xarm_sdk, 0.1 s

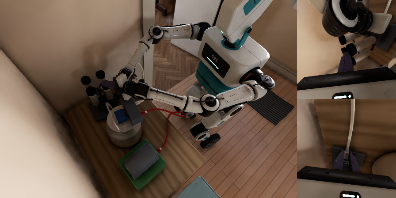R 673 -214 51, 28 -19 -94, -6 98 -21, 18. L 726 -159 290, 52 -76 -38, -6 41 -91, 0. Base. Camera 775 473 1023, -25 -50 -83, -90 44 1
right.set_servo_cartesian([672.7, -213.9, 51.4, -167.4, 15.0, -173.0])
right.set_gripper_position(121)
left.set_servo_cartesian([726.1, -158.9, 290.5, -112.8, 9.6, -149.9])
left.set_gripper_position(0)
base.move(0.0, 0.0, 0.0)

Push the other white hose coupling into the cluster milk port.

right.set_servo_cartesian([688.8, -212.4, 52.3, -167.4, 17.6, -172.3])
right.set_gripper_position(0)
left.set_servo_cartesian([726.3, -159.0, 270.0, -115.5, 9.2, -150.8])
base.move(0.1, 0.0, 0.0)
